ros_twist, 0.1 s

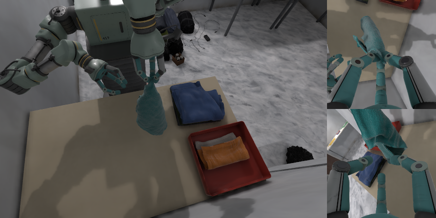R 476 -11 320, 64 68 -37, 8 -53 -84, 40, tips 0 -28 147, 24 14 147, -24 14 147. L 588 102 485, 29 6 -96, 74 61 27, 1, tips 0 8 148, 3 -7 147, -7 -6 148. Base. Camera 890 29 897, -41 16 -90, 27 96 5

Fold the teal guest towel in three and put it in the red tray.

right_twist: {linear: {x: 0.000, y: -0.010, z: -0.002}, angular: {x: 0.37, y: 0.31, z: -0.12}}
right_gripper: {position: 0.040}
right_thumb: {thumb_x: 0.000, thumb_y: 0.000, thumb_z: 0.000}
right_index: {index_x: 0.000, index_y: 0.000, index_z: 0.000}
right_middle: {middle_x: 0.000, middle_y: 0.000, middle_z: 0.000}
left_twist: {linear: {x: -0.005, y: -0.008, z: 0.000}, angular: {x: -0.03, y: -0.03, z: 0.20}}
left_gripper: {position: 0.039}
left_thumb: {thumb_x: 0.000, thumb_y: 0.000, thumb_z: 0.000}
left_index: {index_x: 0.000, index_y: 0.000, index_z: 0.000}
left_middle: {middle_x: 0.000, middle_y: 0.000, middle_z: 0.000}
cmd_vel: {linear: {x: 0.000, y: 0.000}, angular: {z: 0.00}}
